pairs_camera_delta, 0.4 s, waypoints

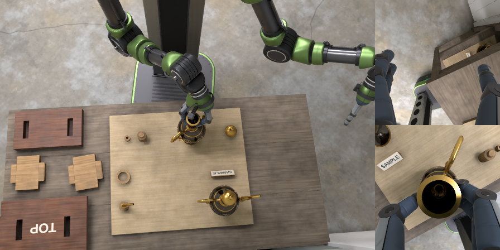R 21 -12 1238, -18 58 80, -93 -37 6, 20, tips 0 -18 145, 12 18 146, -12 19 146. L 616 -73 1310, 9 32 94, -49 84 -24, 126, tips 0 75 145, 12 -74 147, -12 -74 147. Base. Camera 1388, 3 -27 -96

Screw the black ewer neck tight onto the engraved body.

R: position x=+1 y=+1 z=-1 rotation rx=-1.6 ry=+6.3 rz=+21.4 grip=+3 thumb thumb_x=+0 thumb_y=-3 thumb_z=+0 index index_x=+0 index_y=+2 index_z=+0 middle middle_x=+0 middle_y=+2 middle_z=+0 | L: position x=+0 y=+0 z=+0 | base forward=+0 left=+0 turn_left=+0.0
